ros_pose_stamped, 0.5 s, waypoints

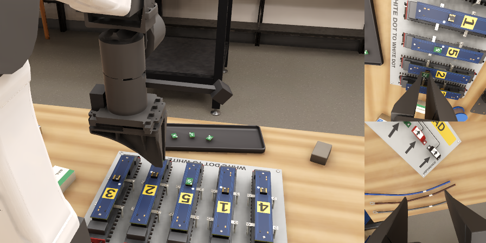R 399 -294 119, -2 2 -100, 2 100 2, 75. L 301 229 78, 4 0 -100, -100 0 -4, 14. Camera -162 121 436, 84 13 -53, 17 -99 1
right_pose: {position: {x: 0.3986, y: -0.2940, z: 0.1186}, orientation: {x: -0.009, y: -1.000, z: -0.009, w: 0.009}}
right_gripper: {position: 0.0750}
left_pose: {position: {x: 0.3012, y: 0.2286, z: 0.0776}, orientation: {x: -0.707, y: 0.706, z: -0.016, w: 0.014}}
left_gripper: {position: 0.0138}

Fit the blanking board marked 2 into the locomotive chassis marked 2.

right_pose: {position: {x: 0.3986, y: -0.2939, z: 0.1186}, orientation: {x: -0.009, y: -1.000, z: -0.009, w: 0.009}}
left_pose: {position: {x: 0.2962, y: 0.2324, z: 0.0705}, orientation: {x: -0.706, y: 0.708, z: -0.019, w: 0.015}}
left_gripper: {position: 0.0038}
